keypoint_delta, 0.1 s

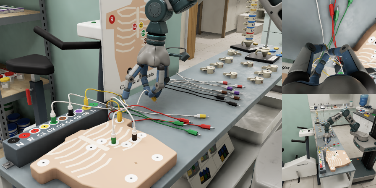R 29 371 900, -10 99 -6, -86 -12 -49, 94, tips 0 -26 160, 10 0 153, 0 87 158, -10 0 154. Base. Camera 459, 0 39 92, 100 0 0

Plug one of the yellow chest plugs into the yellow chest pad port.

R495477476484504478476488525t500501499i490500495m500500500r510500494 B500500500
